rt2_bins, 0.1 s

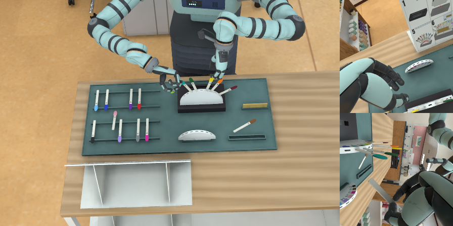R 581 -50 214, 69 36 -64, -30 93 20, 1, tips 15 28 91, 16 46 92, 6 37 57. L 528 88 290, -21 -37 -90, -85 -39 36, 15, tips 13 -26 104, 20 -53 105, 5 -53 105. Base. Camera 1625 192 1605, -56 -14 -82, -17 98 -6

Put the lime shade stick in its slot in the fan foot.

0 124 134 139 134 121 129 254 128 128 128 128 128 128 128 128 128 139 113 133 115 135 139 205 128 129 128 128 128 128 128 128 128 128 128 128
